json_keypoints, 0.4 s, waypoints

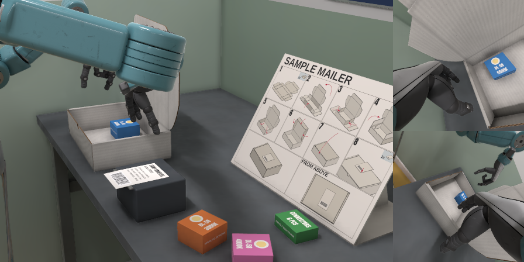R 469 -112 118, 21 -2 -98, 8 100 0, 92, tips 15 -7 124, 21 100 125, 4 100 125. L 509 214 133, -27 4 -96, -96 -9 27, 41, tips 15 -8 125, 15 -85 125, 6 -44 74. Base. Camera -133 -1095 533, 57 74 -36, 79 -61 0
{"right": {"points": [444.0, -110.0, 235.1, 464.8, -167.6, 117.7, 473.6, -56.2, 117.8], "thumb": [14.6, -6.7, 124.4], "index": [21.1, 99.9, 125.4], "middle": [3.8, 100.2, 125.0]}, "left": {"points": [541.3, 208.6, 247.9, 479.4, 210.7, 140.7, 538.1, 216.4, 124.4], "thumb": [15.2, -8.3, 124.7], "index": [14.9, -85.3, 125.5], "middle": [6.1, -43.6, 74.3]}, "base": [0.0, 0.0, 0.000]}

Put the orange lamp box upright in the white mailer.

{"right": {"points": [403.5, -259.3, 233.8, 429.5, -315.4, 116.8, 428.1, -203.5, 116.3], "thumb": [14.6, -6.2, 124.4], "index": [21.0, 99.7, 125.3], "middle": [3.9, 99.8, 125.0]}, "left": {"points": [541.3, 208.5, 247.8, 479.4, 210.8, 140.5, 537.9, 216.4, 124.2], "thumb": [15.2, -8.1, 124.6], "index": [14.9, -85.0, 125.5], "middle": [6.1, -43.7, 75.0]}, "base": [0.0, -0.1, 0.000]}
